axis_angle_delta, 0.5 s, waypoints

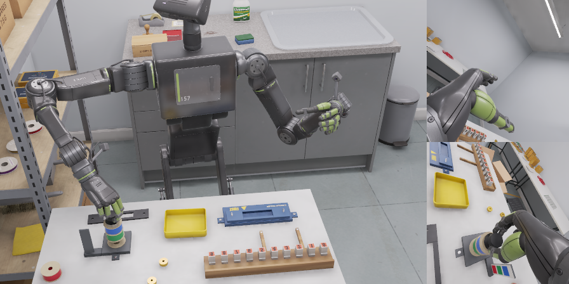R 467 -344 986, 0 0 -100, 74 67 0, 29, tips 16 24 124, 24 68 126, 6 69 126, -10 41 66, -21 39 60. L 432 292 1227, 24 -97 9, -92 -26 -29, 96, tips 15 12 123, 21 -106 124, 4 -106 125, -13 -107 122, -28 -104 102. Base. Camera 1606 -220 2023, -80 14 -58, 19 98 -3

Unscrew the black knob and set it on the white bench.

right position: 0.0 -0.1 -0.1; rotation: -0.01 0.01 1.00 36.4; gripper: 1.2; thumb: 0.4 3.9 -1.7; index: -0.3 -2.2 -0.7; middle: -0.1 -2.1 -0.9; ring: 0.0 0.0 -0.5; little: 0.1 0.0 -0.4
left position: 0.0 0.0 0.0; rotation: -0.33 -0.95 0.01 0.1
base: 0.0 0.0 0.0
